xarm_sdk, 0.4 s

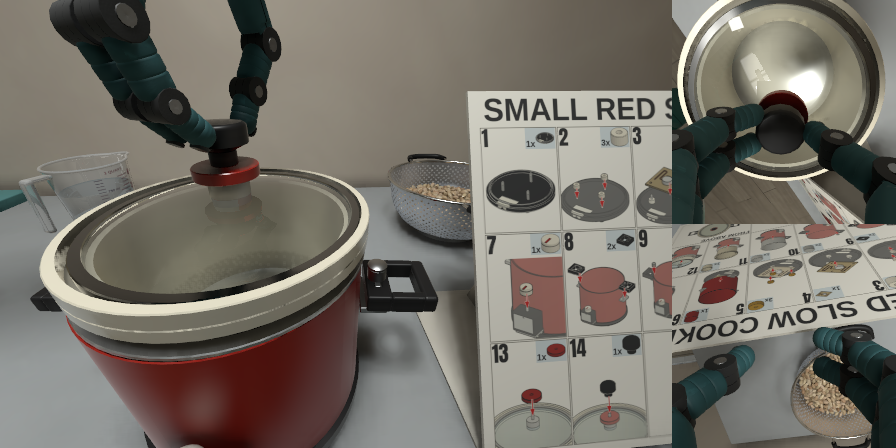R 437 -373 302, 0 0 -100, 11 99 0, 40, tips 0 -29 146, 12 28 147, -12 28 146. L 380 57 254, 0 0 -100, 86 -52 0, 27, tips 0 22 145, 12 -22 146, -12 -23 146. Base. Head -4 29. Camera 198 -6 273, 87 -6 -48, -7 -100 0
right.set_servo_cartesian([436.5, -372.9, 301.9, -179.9, 0.1, 173.7])
right.set_gripper_position(272)
right.move_thumb(0.0, -29.4, 145.7)
right.move_index(11.5, 28.0, 146.6)
right.move_middle(-11.5, 28.2, 146.2)
left.set_servo_cartesian([379.9, 56.8, 253.7, -179.8, -0.1, 58.8])
left.set_gripper_position(180)
left.move_thumb(0.0, 21.5, 145.2)
left.move_index(11.5, -21.8, 146.4)
left.move_middle(-11.5, -22.9, 146.3)
base.move(0.0, 0.0, 0.0)
head.move(-3.9, 28.9)

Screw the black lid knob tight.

right.set_servo_cartesian([436.6, -372.9, 301.9, -179.9, 0.1, 173.7])
right.move_thumb(0.0, -29.0, 145.0)
right.move_index(11.5, 27.6, 146.3)
right.move_middle(-11.5, 28.3, 146.2)
left.set_servo_cartesian([378.7, 54.6, 252.0, -179.9, 0.4, 4.8])
left.set_gripper_position(81)
left.move_thumb(0.0, 16.9, 144.0)
left.move_index(11.5, -18.1, 145.4)
left.move_middle(-11.5, -19.3, 145.2)
base.move(0.1, -0.1, 0.0)
